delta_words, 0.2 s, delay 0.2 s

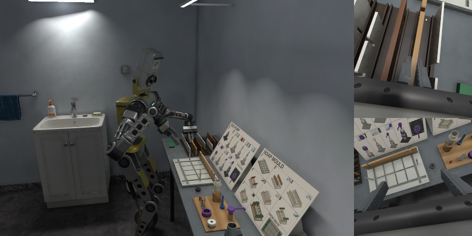R -2 541 1378, 64 77 4, 6 0 -100, 110. L 109 770 1902, 11 76 -64, -99 0 -17, 9. Base. Camera 1620, 0 29 96, 100 0 0

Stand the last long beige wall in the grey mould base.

L up 56 near 3 close 9 B500500500
